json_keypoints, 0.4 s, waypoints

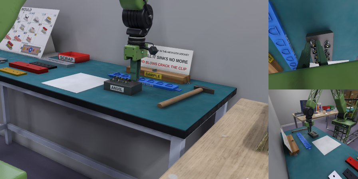R 810 -3 43, 0 0 -100, -100 -6 0, 19. Camera -125 -510 338, 84 46 -30, 49 -87 5
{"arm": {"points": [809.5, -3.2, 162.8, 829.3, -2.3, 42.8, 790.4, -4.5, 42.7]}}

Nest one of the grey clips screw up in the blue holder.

{"arm": {"points": [846.9, -34.3, 166.9, 862.8, -25.5, 46.8, 830.4, -43.3, 46.9]}}
